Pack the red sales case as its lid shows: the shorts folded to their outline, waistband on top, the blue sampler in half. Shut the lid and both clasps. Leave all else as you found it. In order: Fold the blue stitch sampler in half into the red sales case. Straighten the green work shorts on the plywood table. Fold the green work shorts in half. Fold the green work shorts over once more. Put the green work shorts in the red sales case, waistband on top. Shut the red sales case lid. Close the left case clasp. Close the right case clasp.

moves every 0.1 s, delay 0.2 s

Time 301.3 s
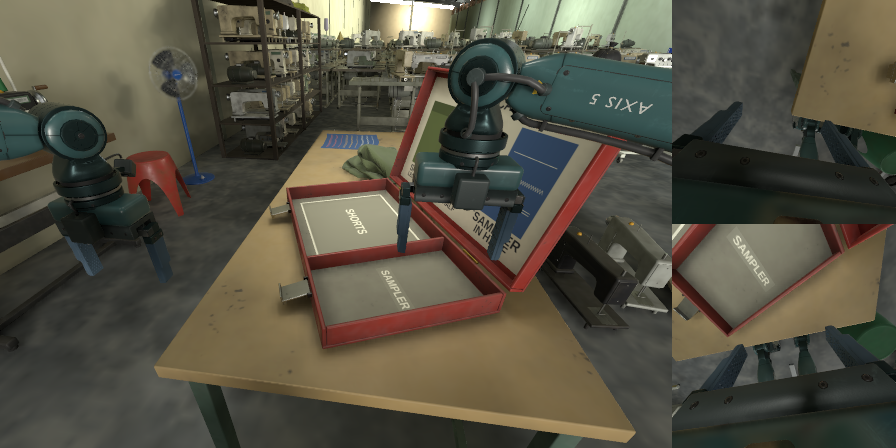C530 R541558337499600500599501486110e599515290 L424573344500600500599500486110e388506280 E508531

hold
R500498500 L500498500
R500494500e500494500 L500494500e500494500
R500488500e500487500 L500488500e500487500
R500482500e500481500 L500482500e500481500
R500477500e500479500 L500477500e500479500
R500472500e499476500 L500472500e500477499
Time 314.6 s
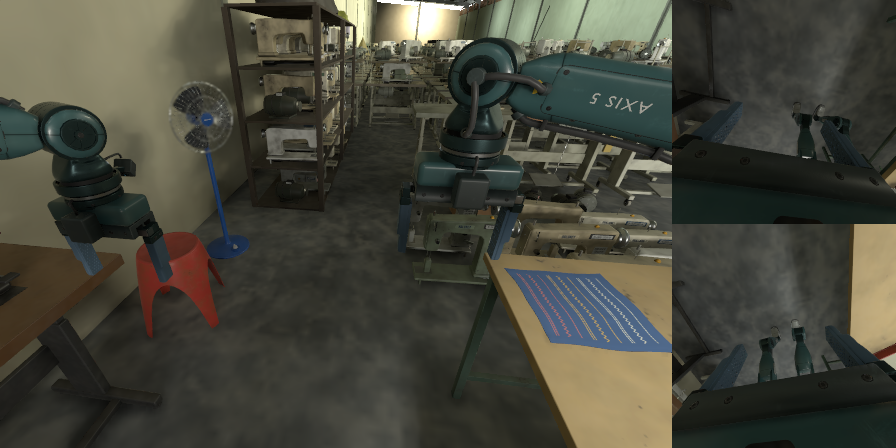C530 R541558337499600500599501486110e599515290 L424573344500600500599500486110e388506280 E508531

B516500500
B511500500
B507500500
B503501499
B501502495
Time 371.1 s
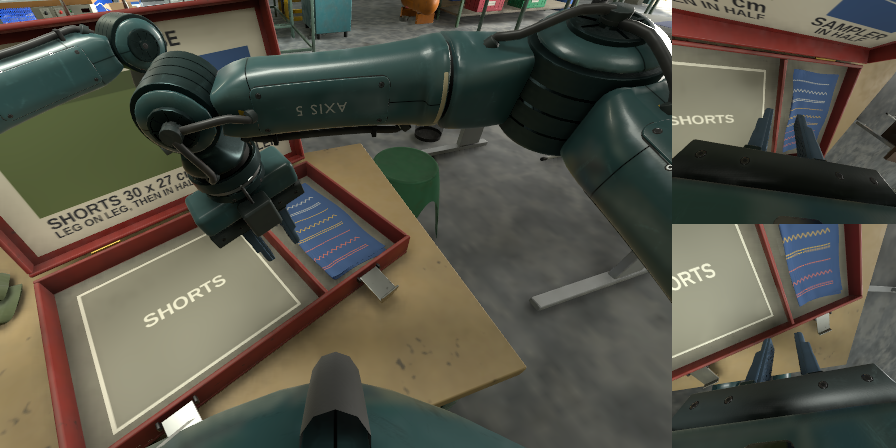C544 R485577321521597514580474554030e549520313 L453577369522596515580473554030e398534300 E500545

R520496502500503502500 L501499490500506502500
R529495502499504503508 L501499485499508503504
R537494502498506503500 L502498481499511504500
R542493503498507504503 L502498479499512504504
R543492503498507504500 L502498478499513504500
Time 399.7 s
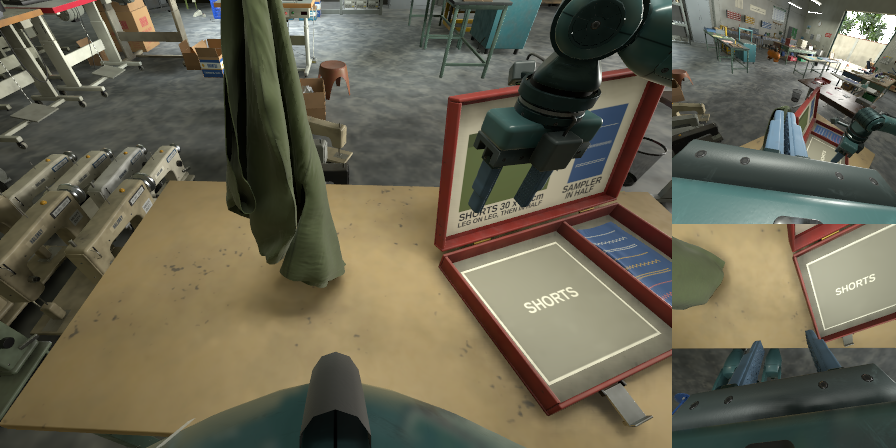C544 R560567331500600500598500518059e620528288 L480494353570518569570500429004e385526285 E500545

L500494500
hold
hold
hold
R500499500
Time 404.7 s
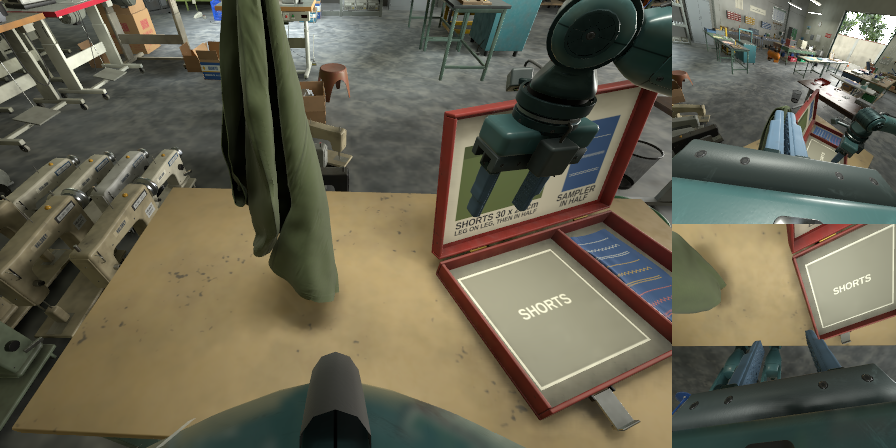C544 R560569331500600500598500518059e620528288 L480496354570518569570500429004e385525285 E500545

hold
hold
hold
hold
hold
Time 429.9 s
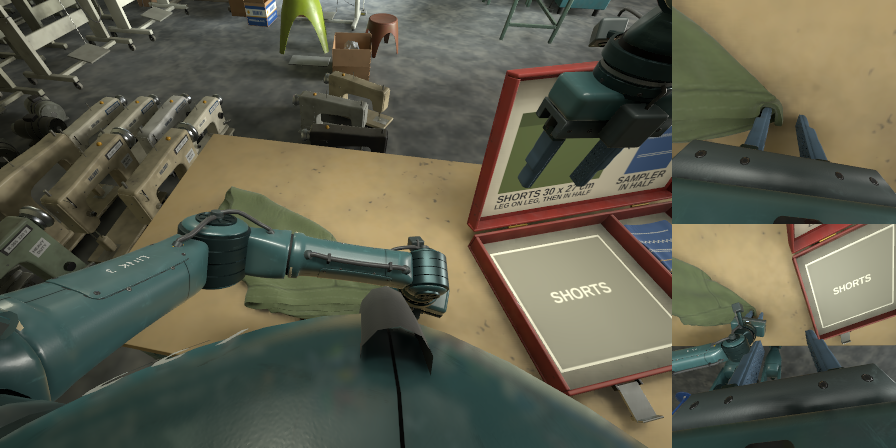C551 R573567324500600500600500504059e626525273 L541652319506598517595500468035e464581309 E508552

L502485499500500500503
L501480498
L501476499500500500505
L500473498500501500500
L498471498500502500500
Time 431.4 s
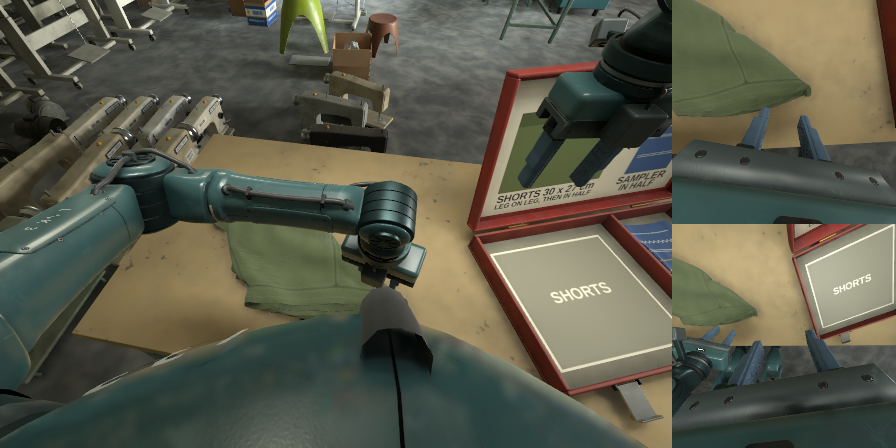C551 R573567324500600500600500504059e626525273 L520616318508598516590500457040e442565320 E508552

L466486504500505501500e465485496
L467488505500505500500
L467490505500505500500
L466490505499506501500
L466490505499506501500
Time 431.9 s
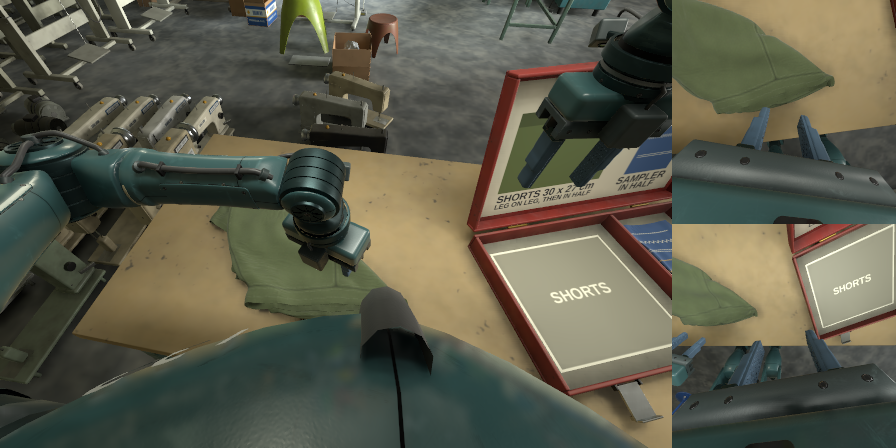C551 R573567324500600500600500504059e626526273 L501607320509598515586500449040e421558318 E508552

L466490506500506500500
L464490506500506500500
L463491506500505500500
L463492505500505500500
L463493505500506500500
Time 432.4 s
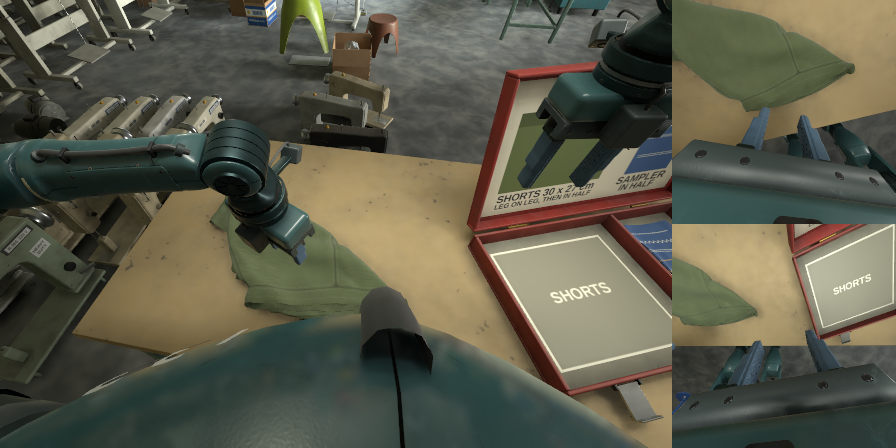C551 R573567324500600500600500504059e626526273 L483602323511599514580500440040e402552309 E508552

L462494506500506501500
L462494506500506501500
L462495506500505500500
L463496506500505500500
L467498505500505500500
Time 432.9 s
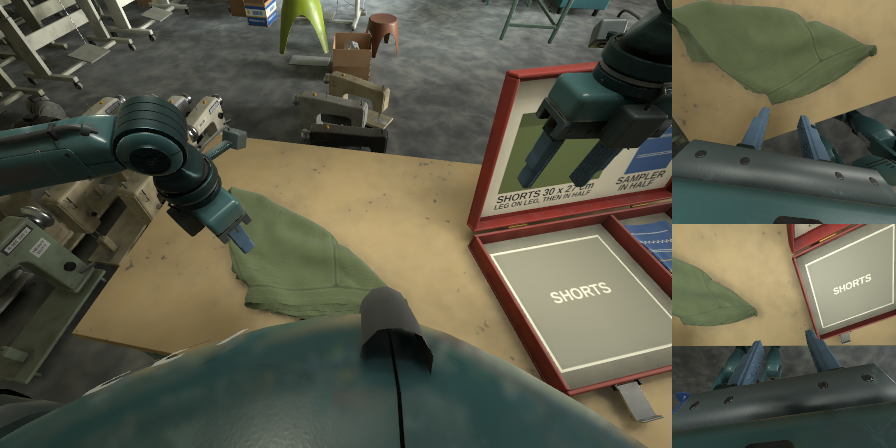C551 R573567324500600500600500504059e627526273 L464598325512599512574500432040e385545294 E508552

L472499504501504500500
L477499503500503501500
L482499503500502501500
L488500503
L492500502500501500500
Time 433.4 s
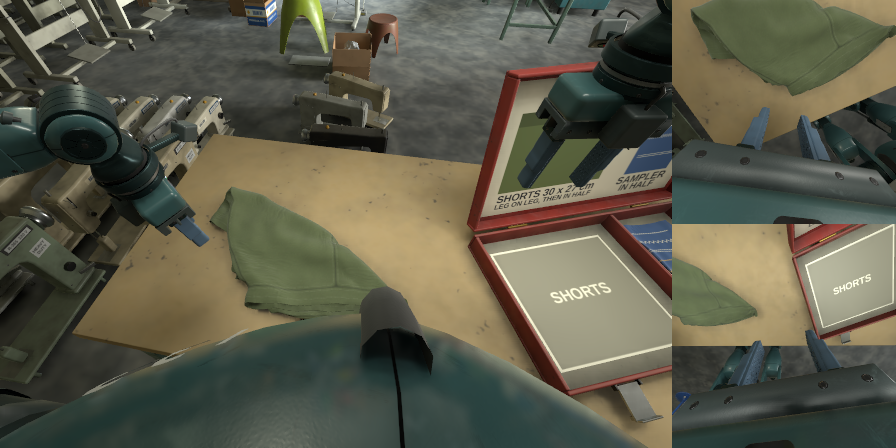C551 R573567324500600500600500504059e627526273 L446596328513599511567500426040e377541280 E508552

hold
hold
hold
R500502500 L500502500
R500508500e500509500 L500508500e500506500
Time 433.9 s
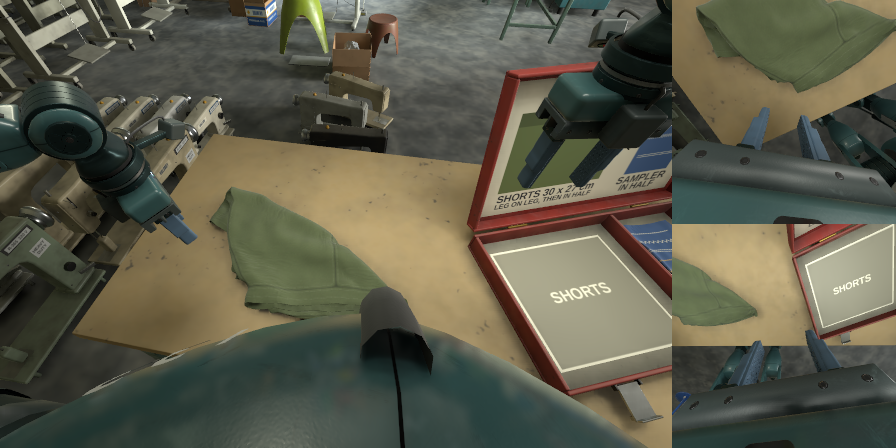C551 R573567324500600500600500504059e626526273 L442596329513599511566500425040e375540277 E508552

R500516500e500518500 L500517500e500514500
R500523500e500523500 L500523500e500521500
R500527500e500524500 L500527500e500523500
R500525500e500523500 L500525500e500523500
R500522500e500522500 L500522500e500522500
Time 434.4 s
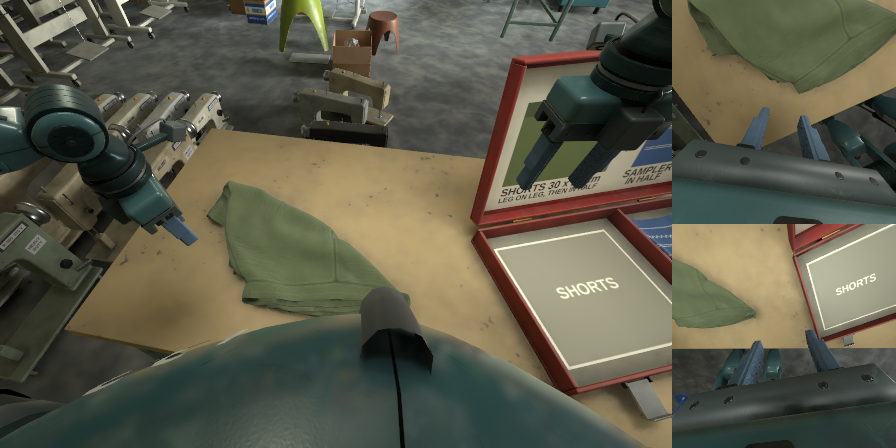C551 R573568324500600500600500504059e626525273 L442597329513599511566500425040e375538277 E508552

R500521500e500521500 L500521500e500521500
R500519500e500520500 L500519500e500520500
R500513500e499517500 L500512500e500518500
hold
hold
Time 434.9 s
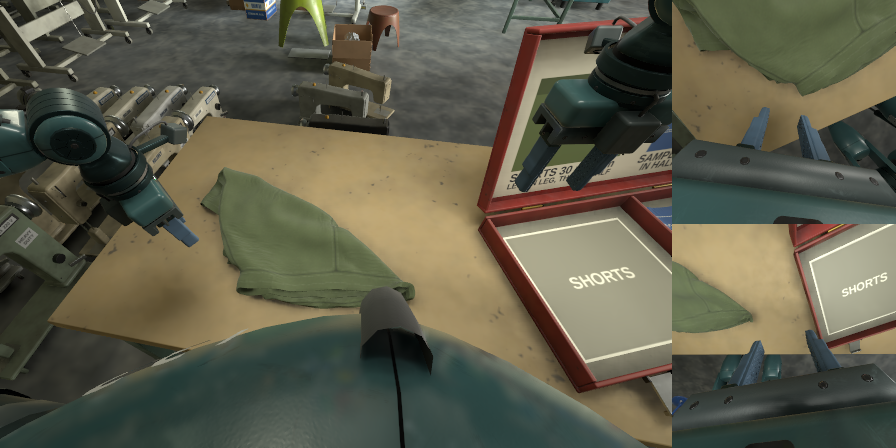C551 R573568324500600500600500504059e627525273 L442598329513599511566500425040e376538277 E508552

R500499500 L500500500
hold
hold
R499502500500499500500 L501501500500501500500
R498504500500497500500 L501502499
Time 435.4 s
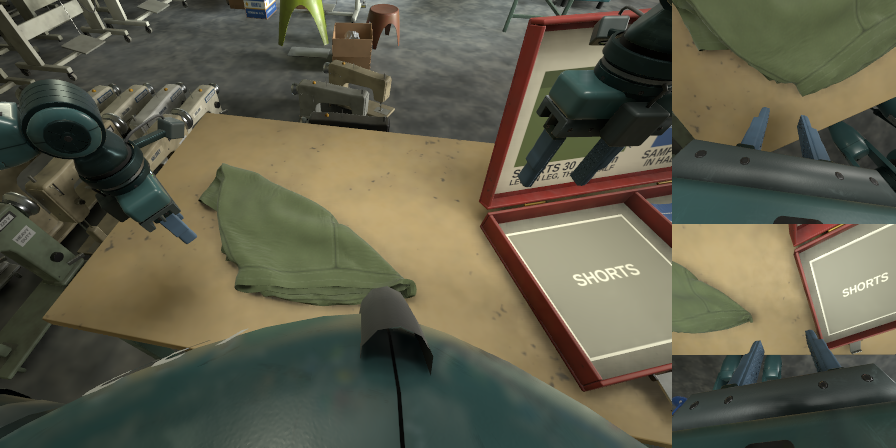C551 R573566324500600500600500504059e626525273 L442596329513599511566500425040e375538277 E508552

R495507499500494500500 L502503499500503501500
R493510498500492500500 L504504499500505501500
R490514498500489500500 L505506498500506501500
R488516498500486500500 L506507498499508502503
R486518498500485500500 L506508498499509502500
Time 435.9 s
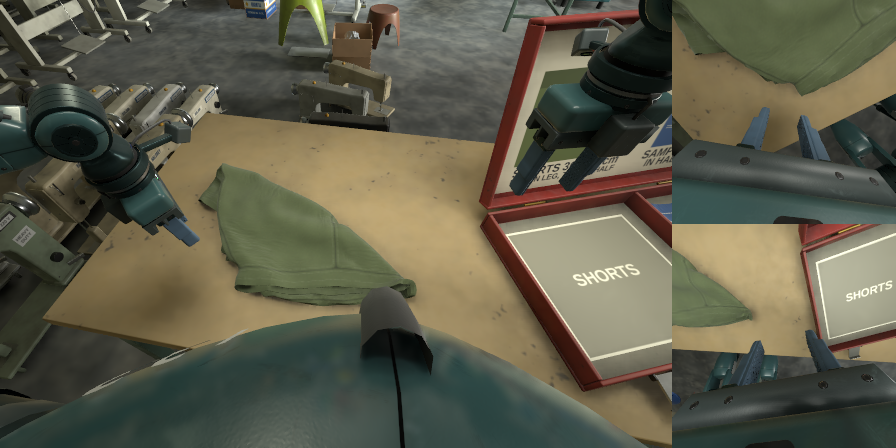C551 R570570324500600500599500513059e626526273 L443597328512599510562500421040e376539278 E508552

R486519498500484500497 L507509498499509502500
R486520498500483500500 L507509497500509502500
R485520497500483500500 L507508497500509502500
R485520497500484500500 L507509497499509502500
R485520497500484500500 L507509498499509502500
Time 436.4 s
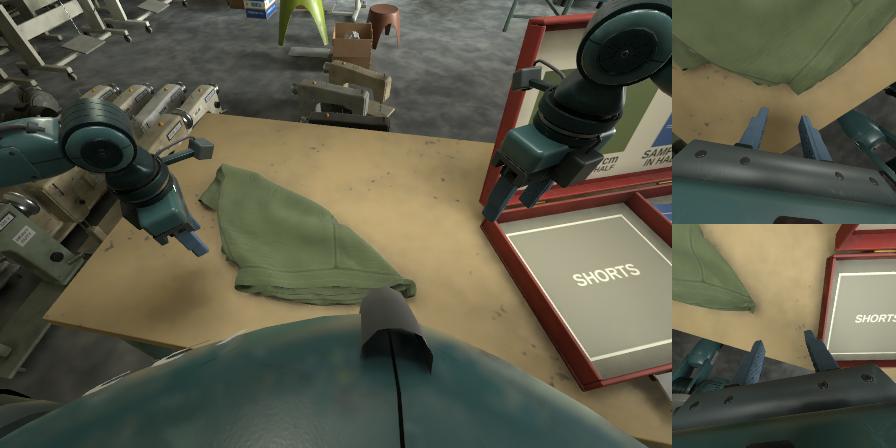C551 R563580322500600500591500542056e624531277 L447602327510599507548502412043e378541282 E508552

R486520498500484500500 L507509498499509502500
R486519498501483500500 L506508498500509502503
R486520497501483500497e493504508 L507508498500510502500
R485520497500484500500e493505508 L507508497499510502500
R485519498500484500500 L507509497499509502500
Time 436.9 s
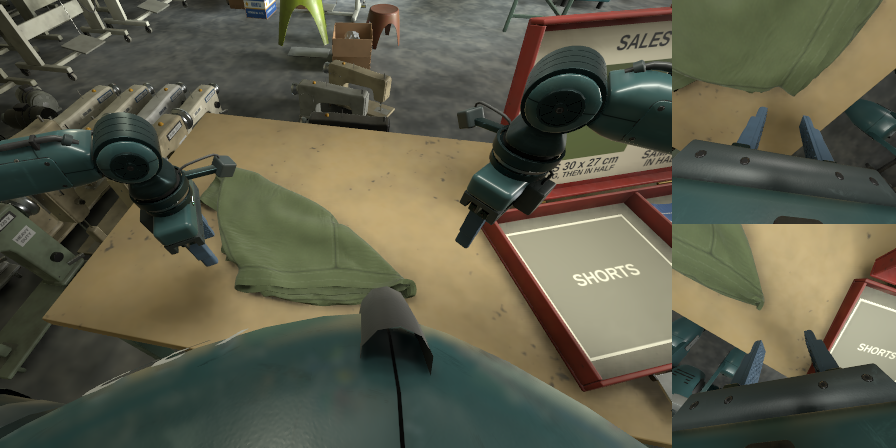C551 R555590321500600500574500567056e620535282 L451606326507600505532502405046e381544287 E508552

R486520498500484500500 L506509498499509502500
R486520497500483499500 L507509498499509502500
R485519497500483500500 L507508498500509502503
R485520497500484500500 L507508497500509502500
R486520498501484500497 L506508497499509502500
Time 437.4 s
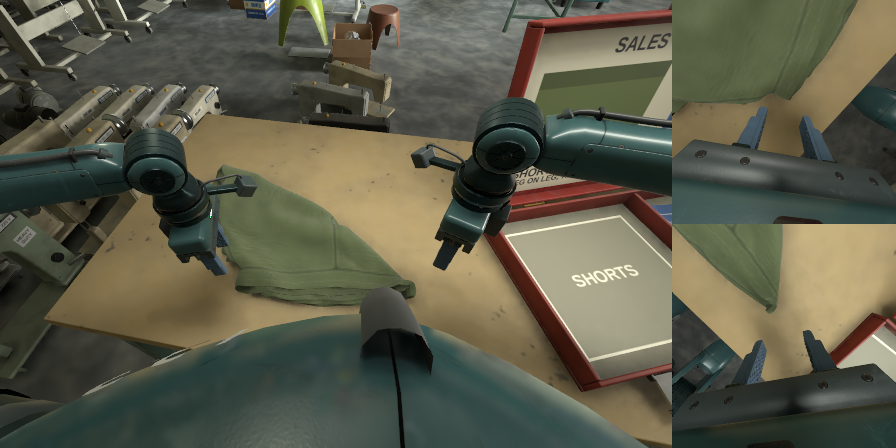C551 R547602320500600500550500587053e616540287 L454612325504600502515501401047e384547292 E508552

R487519498500484500500 L506508498499509502500
R488517498500486500500 L506508499500508501500
R489514498500488500500 L506506498500507501500
R491511498500490500500 L504505498500506501500
R494508499500493500500 L503503499500504501500
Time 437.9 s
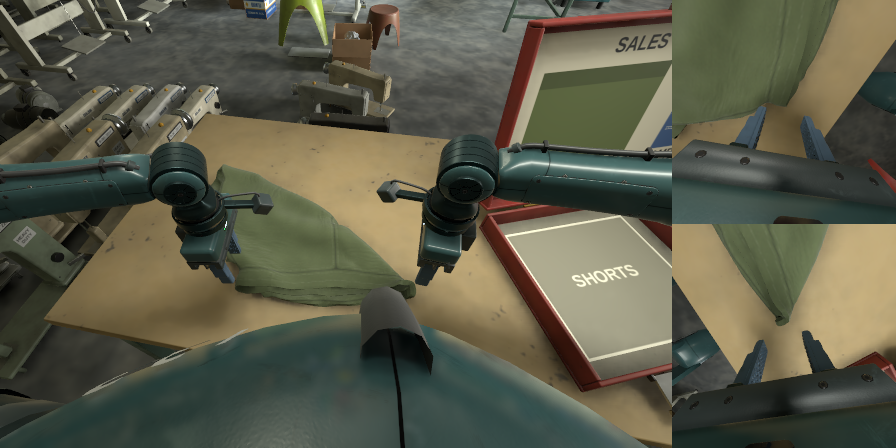C551 R540612318500600500524500597050e610546291 L458616324501600501499501400049e388550296 E508552

R497505499 L501502500
R499502500500499500500 L500501500
hold
hold
hold
hold
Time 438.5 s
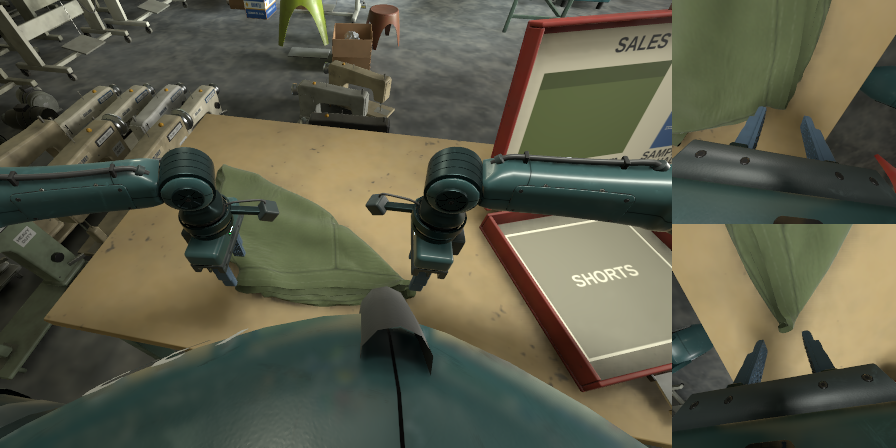C551 R538615318500600500515500599050e608548293 L459617323500600501494501400049e389551297 E508552

R500500500501502500500
R500500500501504500500 L500500500500501500500
R500500499500506500500
R501500500499508500500
R501501500500510500497
R501501500500512500500e501499500
R501500499500514500500 L500501500499500500497
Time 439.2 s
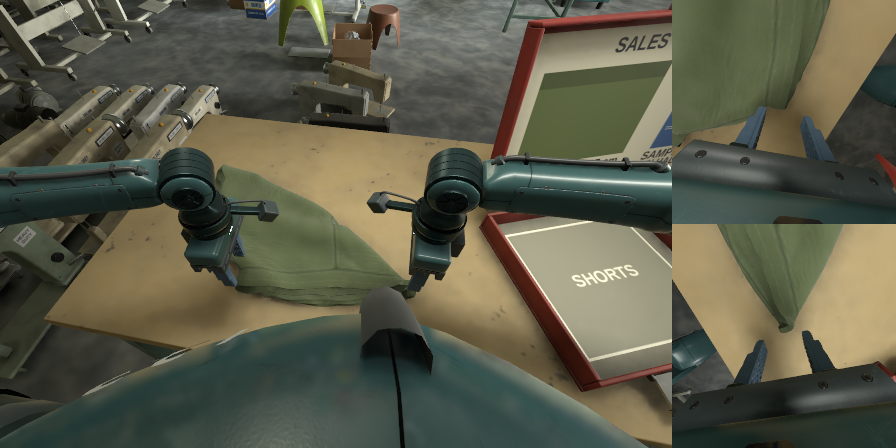C551 R538615318500600500523500597050e608548292 L459617323500600501494501400049e389551297 E508552

R501501500500516500500
R502502500500517501500 L500501500500501500500
R502502500500517501500 L499502500
R501502499500517500496 L499503500
R501503499500517500500
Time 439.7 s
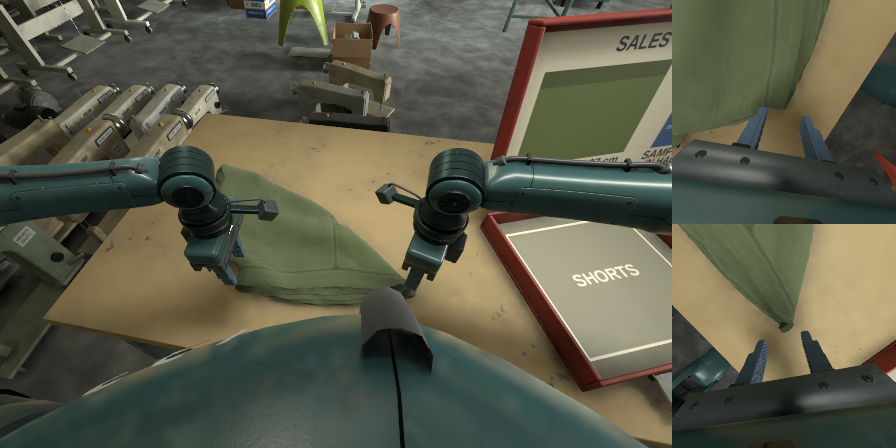C551 R539615318500600500548500588047e609548292 L459617323500600500493500400046e389551297 E508552

R501503500500517500500 L500503500500500500497
R501503500500517500500 L500503500500501500500
R501504500500517500500 L500503500
R501504500500518500500e501501499 L500503500
R501504500500518500496 L500503500
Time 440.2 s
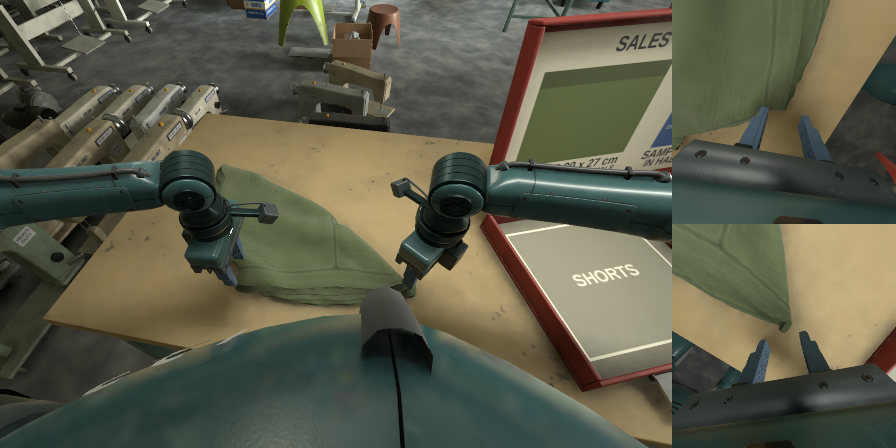C551 R539616318500600500574500568043e609551291 L458619323500600500492500400043e389551297 E508552

R501504500500517500500 L499503500
R501505499500517500495 L499504500500501500497
R501504500500517501500 L500504500
R500504500500517501500 L500504500
R500505500500517500500 L500504499
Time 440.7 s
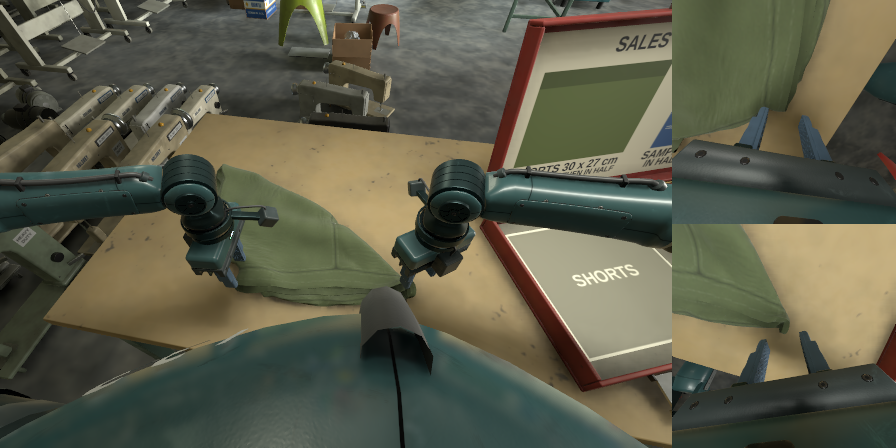C551 R540619318500600500592500540043e609553290 L458620323500600500491500400040e389552297 E508552

R500505499500517500497 L500504499
R500505499500517500500 L500504500
R501505500500517500500 L500504500500501500497
R500505501500517500500 L500505500
R500505500500515500500e500501500 L500505501
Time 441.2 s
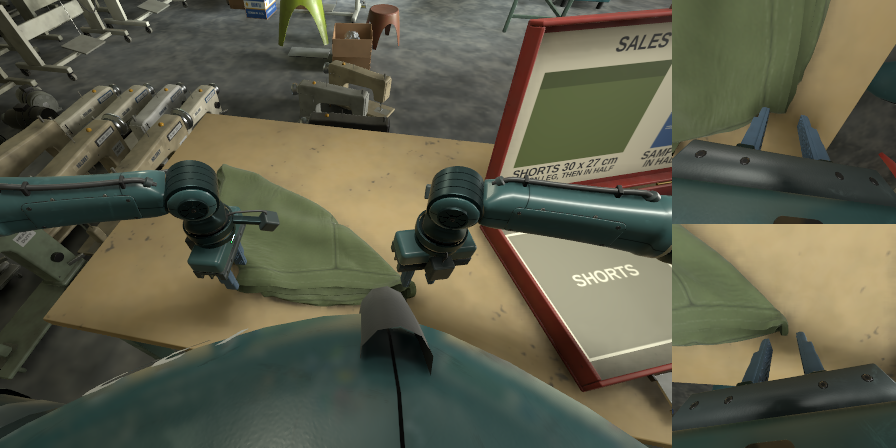C551 R540621317500600500600500509035e609556289 L458623323500600500491500400040e389553297 E508552

R500506500500508500500e500501500 L500505501
R500506500 L500506500
R500507500500500500500 L500507499
R500508500 L500508499
R500508500 L500508500
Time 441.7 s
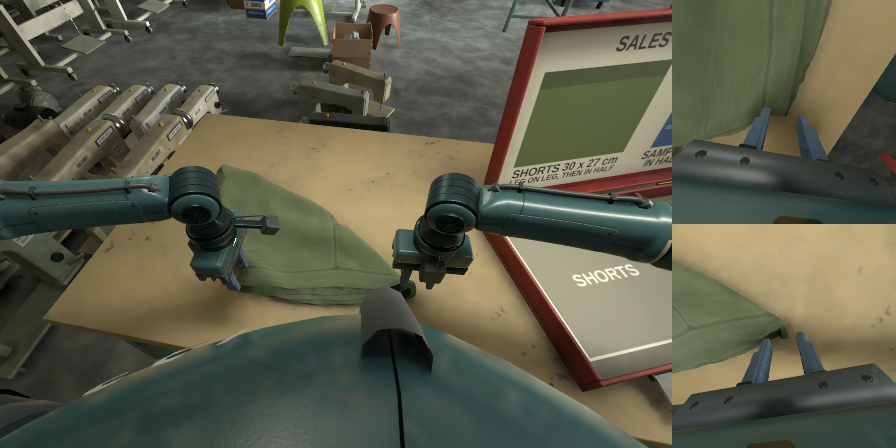C551 R540624317500600500599500489035e609557289 L458625323500600500490500400037e390554297 E508552

R500508500 L500509500
R500509500 L500509500
R500509500 L500509500
R500507500 L500507500
R500506500 L500506500
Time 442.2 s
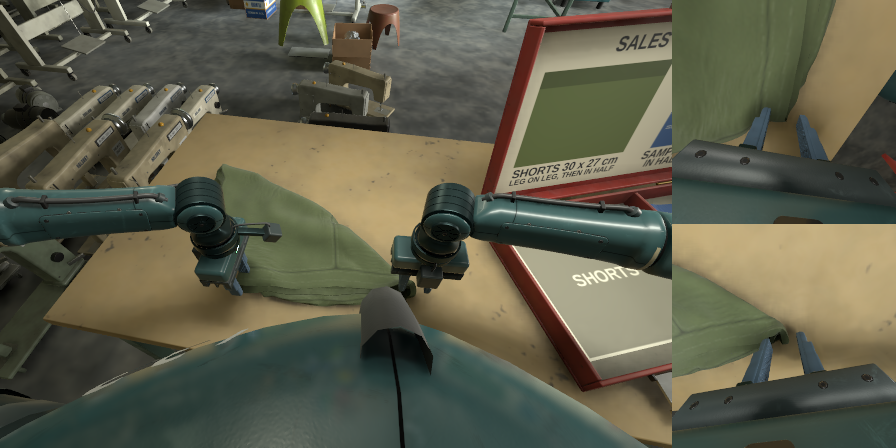C551 R540629317500600500599500489035e608560288 L458630323500600500490500400037e390555297 E508552

R500505500 L500505500
R500504500 L500504500
L500503500
R500502500
R500501500 L500501500
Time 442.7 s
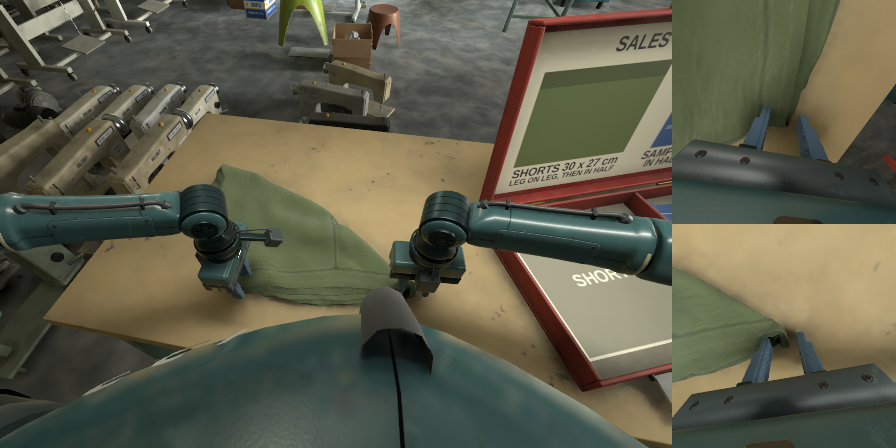C551 R540632318500600501599500489035e608561288 L458633323500600500490500400037e391557297 E508552

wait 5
L500501500
hold
hold
L500501500
hold
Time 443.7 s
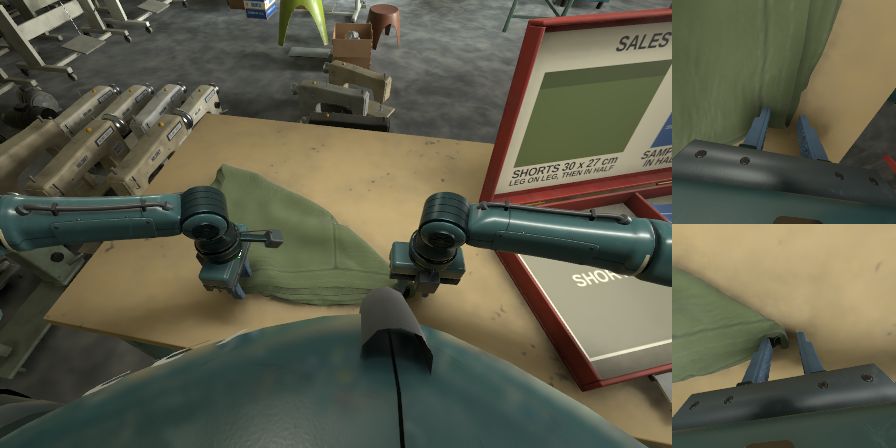C551 R540632318500600501599500489035e608561288 L458634323500600500490500400037e391557297 E508552

hold
L500501500
hold
L500501500500500500463
hold
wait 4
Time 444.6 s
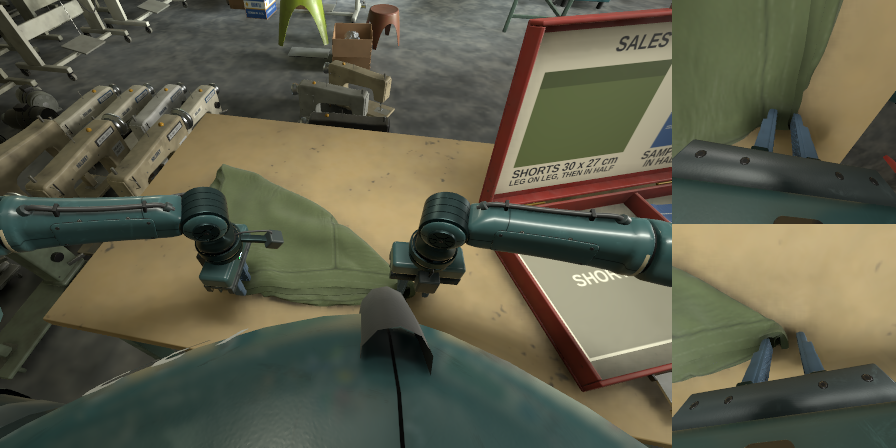C551 R540632317500600500599500489035e608561288 L458634323500600500490500400016e391557297 E508552

L500501499
hold
hold
L499501500
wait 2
R500504500
R500506501
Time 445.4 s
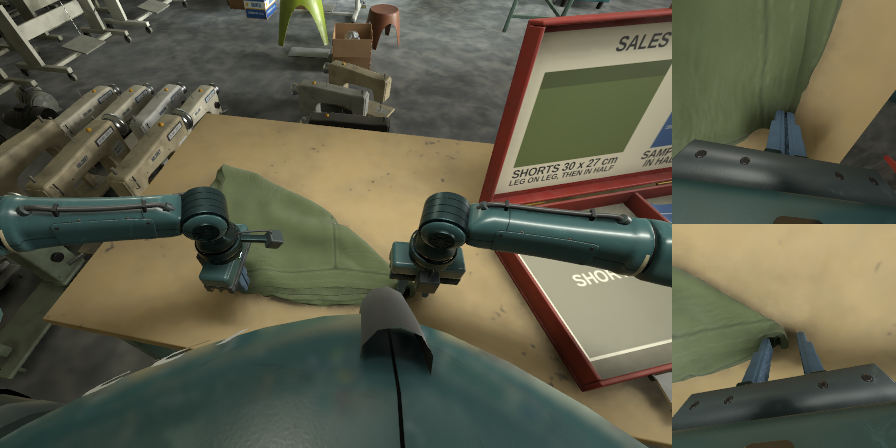C551 R540632318500600500599500489035e608561288 L458634323500600500490500400002e391557297 E508552

R499505501
hold
hold
R500500500
R500500500500500500465
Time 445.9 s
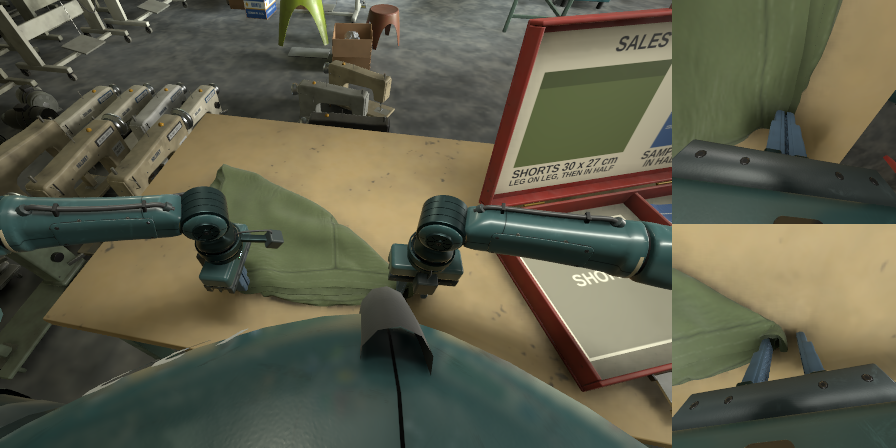C551 R540634318500600500599500489035e607562288 L458634323500600500490500400002e391557297 E508552

hold
hold
hold
hold
hold
hold
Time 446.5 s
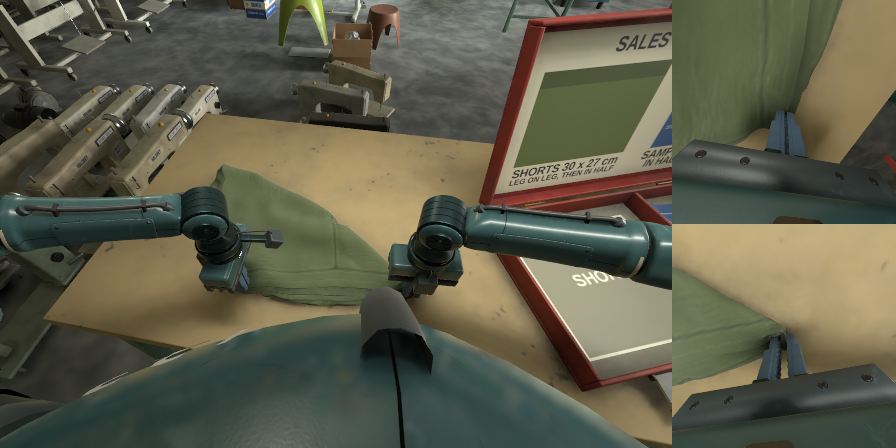C551 R540634318500600501599500489008e607562288 L458634323500600500490500400002e391557297 E508552

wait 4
R501500500500499500500 L500500500
R501499500500497500500 L499499500
R501498500500495500500 L499498499
R500496499500494500500 L499496500
R500495499500493500500 L500494500
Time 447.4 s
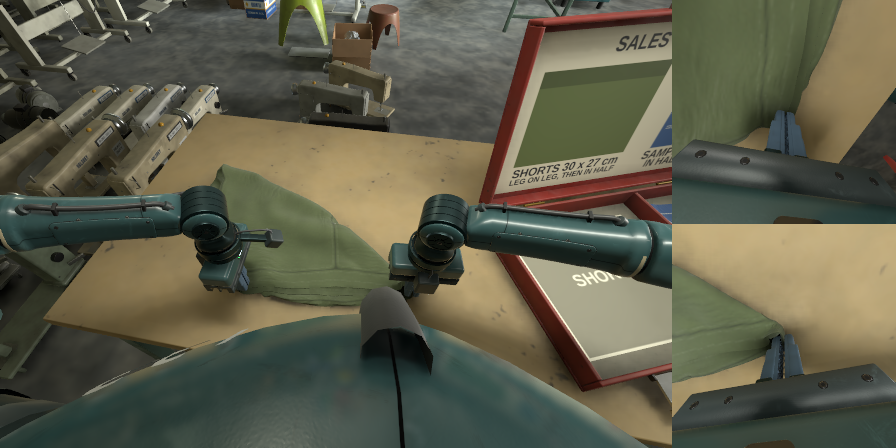C551 R540633318500600501600500492005e607562288 L458634323500600500490500400002e391557297 E508552

R500493500499491500500 L500493501
R500491500499489500500 L500491501
R500489501500487500500 L500489501
R500488500500485499500 L500488501500501500500
R500487500500484499500e501488504 L500486501
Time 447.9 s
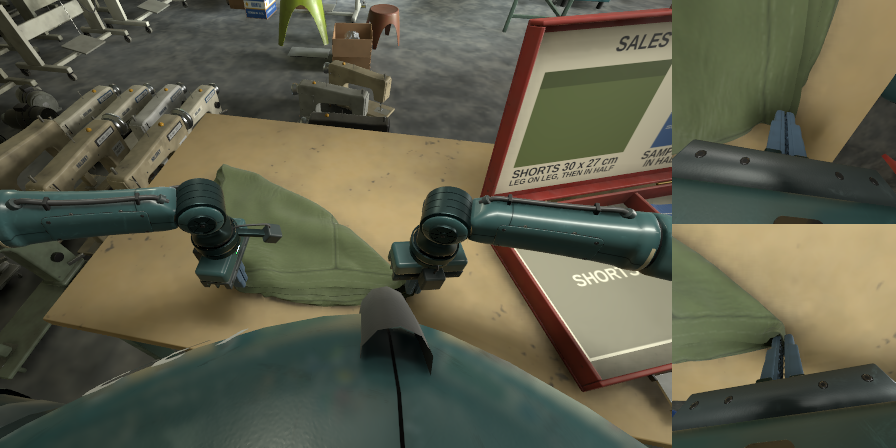C551 R540629318499600500600501509005e608560288 L458630323500600500490500400002e390556297 E508552

R500485500500484500500e502488503 L500485502
R500484500500483500500e503488502 L500484502
R500483500500483500500e503488502 L500484502
R500483500500483500500 L500483502
R500483500500483499500 L500482502
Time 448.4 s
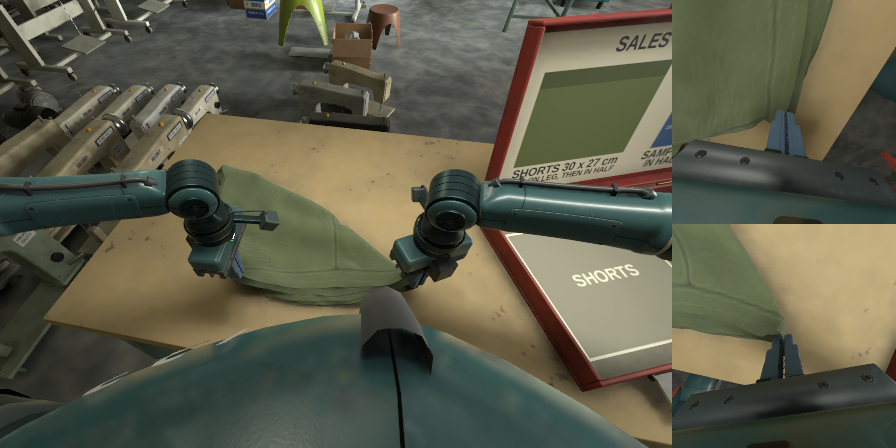C551 R540622318500600500593500538005e609554290 L458622324500600500489500401002e389553297 E508552

R500482500500483499500 L500482503
R500481500499483500500 L500482503
R501481501499483500500 L501481503
R500481500500483500500 L501481503
R500480500500483500500 L500481503499501501500
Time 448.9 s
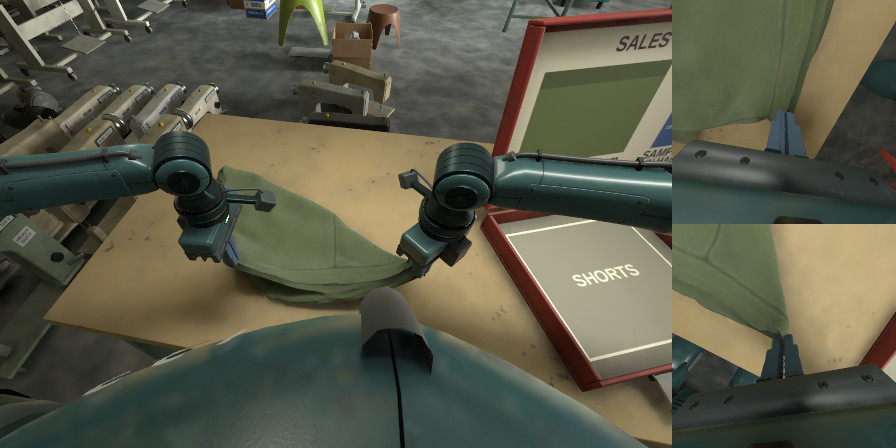C551 R540612318500600500576500565005e610548291 L458612325500600500489500401002e389550297 E508552

R500480500500484499500 L500480503
R500480500500484499500 L500479504500500500500
R500479500501484499500 L500479504501500500500
R500478502504488499500 L500479504504500500500
R501478503507493498500 L501478506507500499500
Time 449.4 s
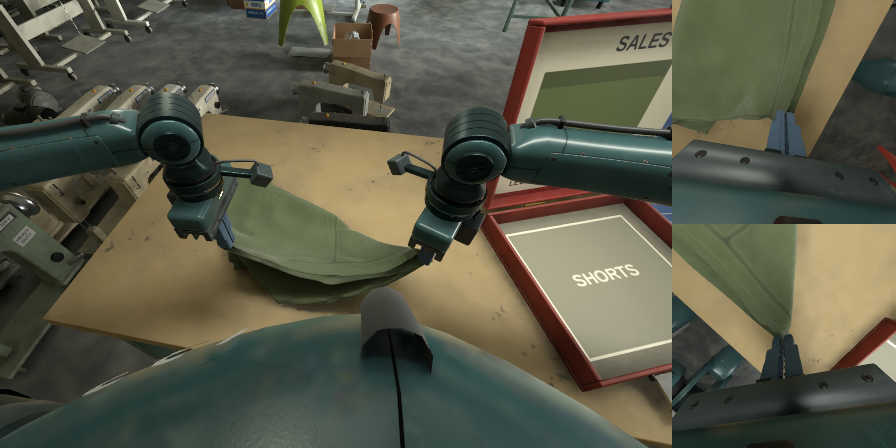C551 R540601318501600500553500585005e610543291 L458601327500600500489500401002e389546298 E508552

R501477504508496497500e501482501 L501477507509500499500
R501476506509497497500e500482501 L501476508509501499500e495490497
R501475507509496497500 L501476509509501499500e497488498
R502475507509496497500 L501475510510501499500
R502475507508496497500 L502475510510500499500
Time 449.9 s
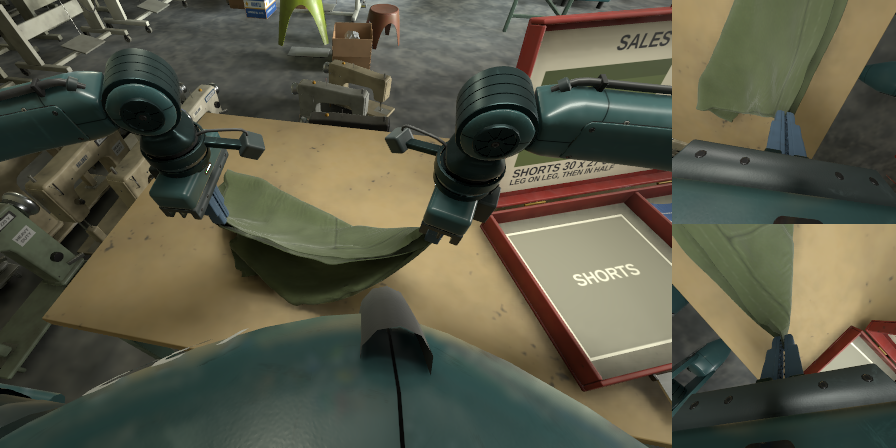C551 R540589320504599514542486589005e611535292 L459589331501599513488513402002e388542298 E508552

R501473509509496497500 L502473511509500499500
R501472510509496496500 L502472512509501499500
R501472510509496496500 L501472512509501499500
R502471511509496497500 L501472512509500498500
R502470512509496497500 L502471513510500498500
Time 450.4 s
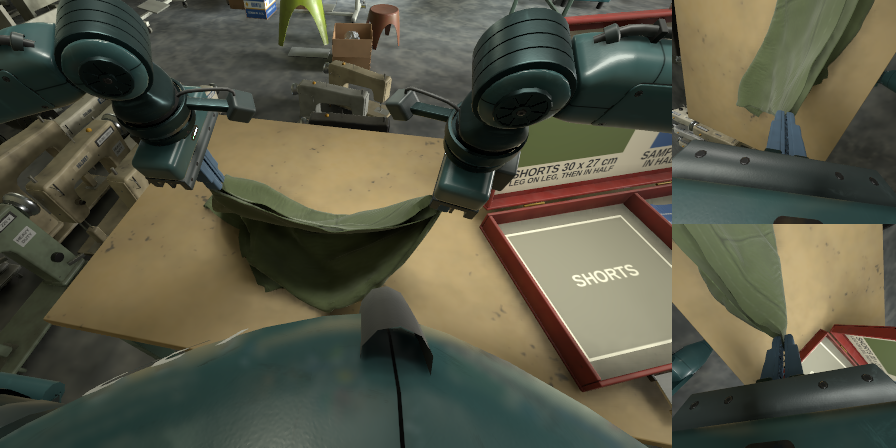C551 R541575325508595530534469589005e610527292 L460575336504595530487530406002e387537297 E508552

R502470513509497497500 L502470513510500499500
R502469513509497497500 L502469514510501499500
R502468513509496497500 L501469514509501499500
R502467514509496497500 L501468514509500499500
R502467514509496497500e499483495 L502467515509500499500e504488503
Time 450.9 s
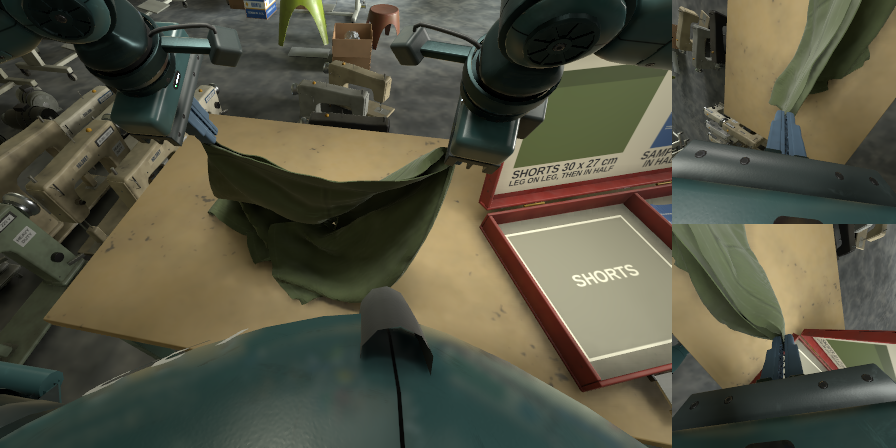C551 R542559331511589545526454585005e609520291 L460559343507589546488547412002e388533298 E508552

R502467514509496497500 L503468515509500499500
R502468513509496497500 L502468515509500499500
R502469513509497497500 L501469514509500499500
R501472512508497497500 L501473513508501499500
R501475511507497498500 L502476511507501499500
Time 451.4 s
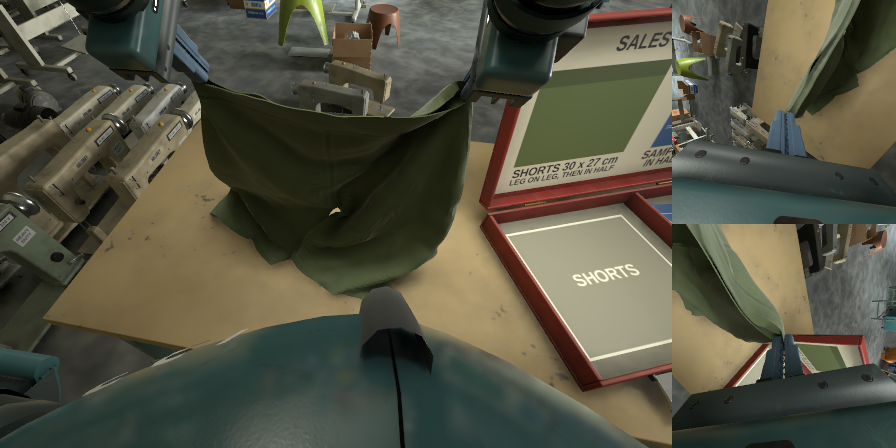C551 R543542339511580559518440578005e609511288 L461542351509580559489560421002e390528300 E508552

R501479509506498498500 L501479509506500500500
R502482508505498499500 L501482508505500500500
R501485506504498499500 L501485507504500499500
R501488504503499499500 L501488505503500499500
R500492503502499499500 L500492503503500500500
